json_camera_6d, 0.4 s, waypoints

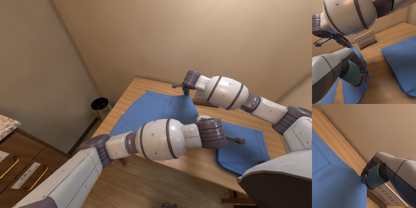R 227 -74 859, 19 64 74, 11 -77 63, 0, tips 22 55 150, 29 73 154, 7 67 152. L 241 159 595, 13 68 72, -16 73 -66, 0, tips 23 -52 150, 30 -71 154, 6 -72 153. Base. Head -16 50. Camera 713, 0 -65 -76
{"right": {"position": [0.227, -0.074, 0.859], "rotation": [-0.975, 0.039, 0.218, 0.110, -0.768, 0.632], "gripper": 0.000, "thumb": [0.022, 0.055, 0.150], "index": [0.029, 0.073, 0.154], "middle": [0.007, 0.067, 0.152]}, "left": {"position": [0.241, 0.159, 0.595], "rotation": [0.978, 0.033, -0.207, -0.165, 0.730, -0.663], "gripper": 0.000, "thumb": [0.023, -0.052, 0.150], "index": [0.030, -0.071, 0.154], "middle": [0.006, -0.072, 0.153]}, "base": [0.000, 0.000, 0.000], "head": [-0.277, 0.864]}

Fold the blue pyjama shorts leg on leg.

{"right": {"position": [0.205, -0.095, 0.843], "rotation": [-0.963, 0.069, 0.259, 0.116, -0.762, 0.637], "gripper": 0.000, "thumb": [0.025, 0.080, 0.139], "index": [0.029, 0.052, 0.146], "middle": [0.007, 0.062, 0.149]}, "left": {"position": [0.206, 0.126, 0.570], "rotation": [0.962, -0.035, -0.270, -0.163, 0.722, -0.673], "gripper": 0.000, "thumb": [0.025, -0.075, 0.140], "index": [0.029, -0.052, 0.146], "middle": [0.006, -0.064, 0.149]}, "base": [0.000, 0.000, 0.000], "head": [-0.277, 0.864]}
